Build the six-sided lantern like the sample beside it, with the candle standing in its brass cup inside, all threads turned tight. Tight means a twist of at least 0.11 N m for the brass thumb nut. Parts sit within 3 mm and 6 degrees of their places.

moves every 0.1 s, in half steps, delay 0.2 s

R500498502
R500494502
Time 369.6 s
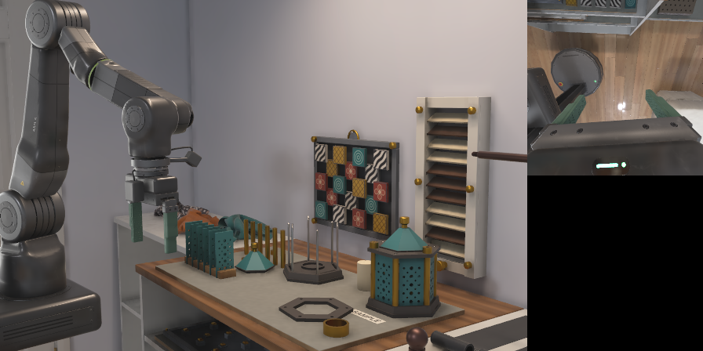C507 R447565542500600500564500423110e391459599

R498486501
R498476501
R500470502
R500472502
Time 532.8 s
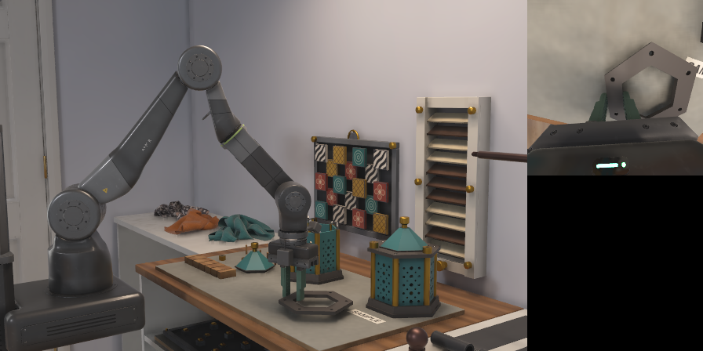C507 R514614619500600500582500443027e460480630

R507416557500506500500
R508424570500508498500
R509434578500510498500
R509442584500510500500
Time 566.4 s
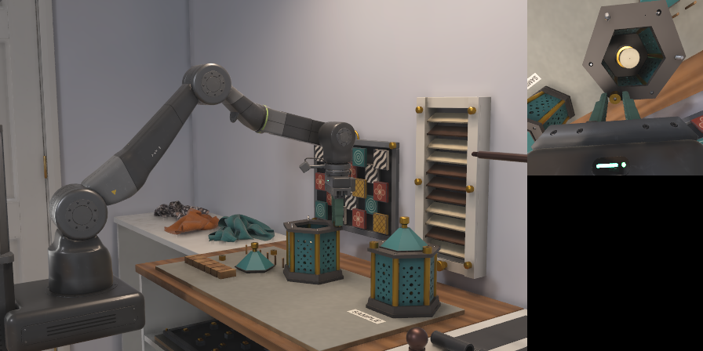C507 R546583676500600500490500599027e463490655

R498500500500526500500
R498500500500570500500
R498500500500600498500
R498500500500610498500
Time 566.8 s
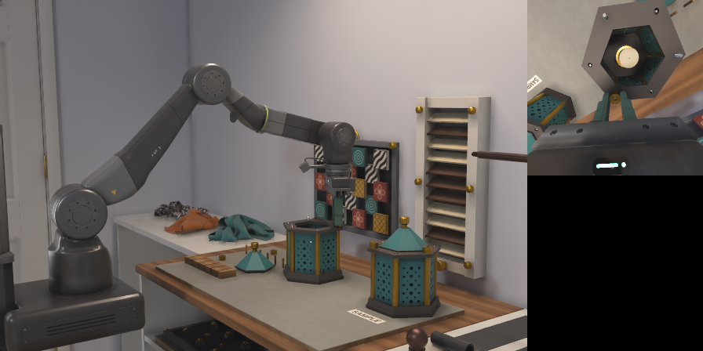C507 R546583676500600500498500600019e463490655

R498500500500610500500
R498500500500610500500
R498500500500612500500
R498500500500612500500
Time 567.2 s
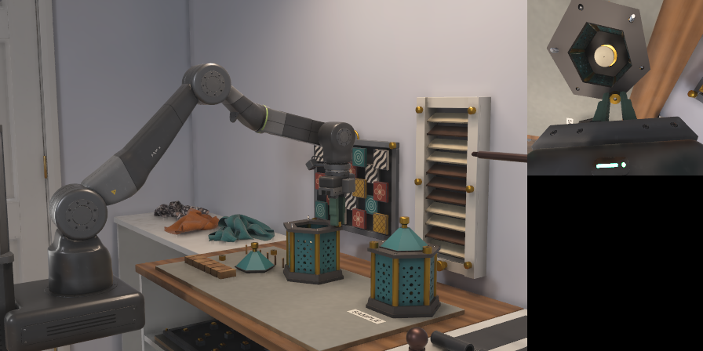C507 R546583676500600500570500572019e463490655

R498500500500610498500
R498500500500610498500
R498500500500612500500
R498500500500612500500
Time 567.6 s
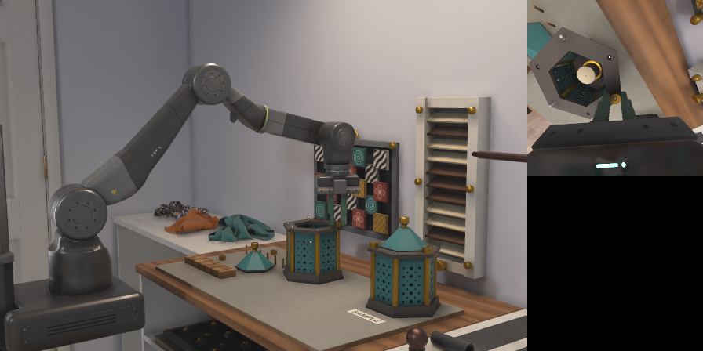C507 R546584676500600500600500495019e463490655

R498500500500612500500
R498500500500610500500
R498500500500610498500
R498500500500612498500
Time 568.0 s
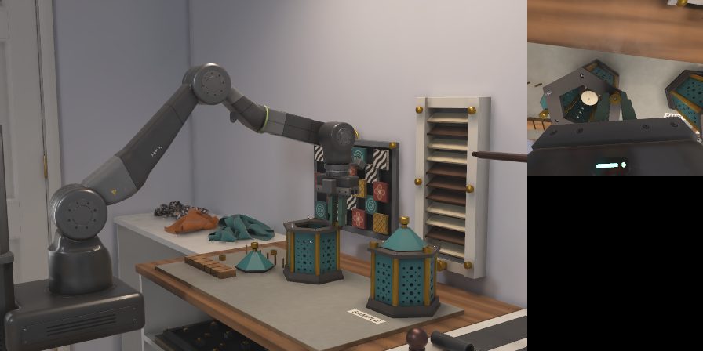C507 R546584676500600500562500422019e463490655

R498500500500612500500
R498500500500610500500
R498500500500610500500
R498500500500612500500
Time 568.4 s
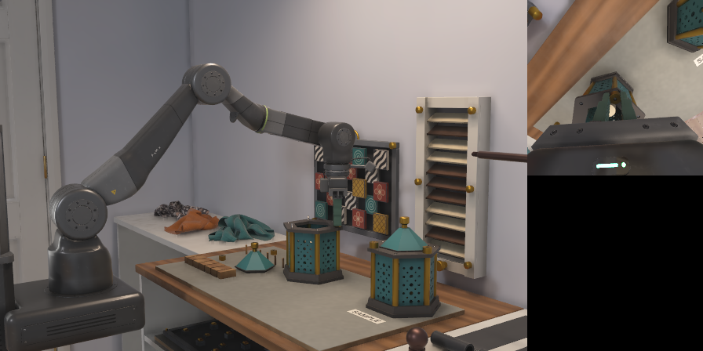C507 R546584676500600500483500402019e463490655

R498500500500612498500
R498500500500610498500
R498498500500610500500
R498498500500612500500
